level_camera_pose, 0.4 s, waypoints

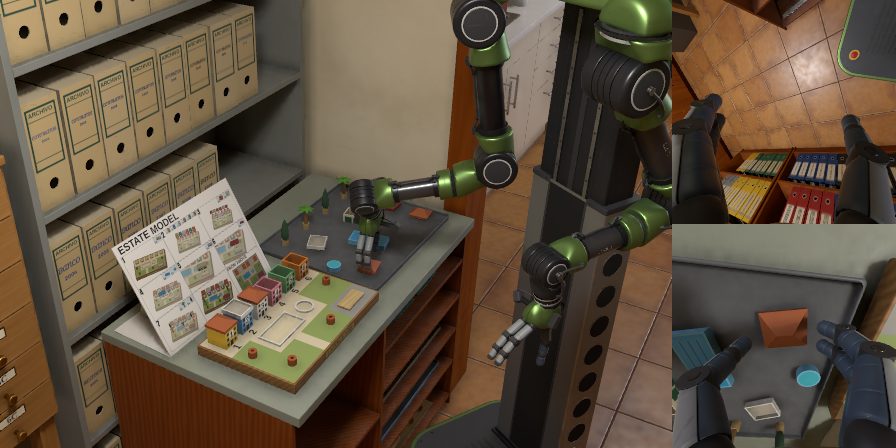R 98 1261 1909, 0 100 0, -35 0 -94, 72, tips 0 -45 145, 12 44 147, -12 44 147. L 402 1172 1371, -38 90 -22, 79 43 44, 126, tips 0 75 145, 12 -74 147, -12 -74 147. Base. Camera 2095, 0 52 85, 100 0 0
R525815727500600500465500406072t500500500i500500500m500500500 L601793593462590478579543544126t500500500i500500500m500500500 B500500500

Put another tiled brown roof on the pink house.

R525823727500600500465500406072i500501500
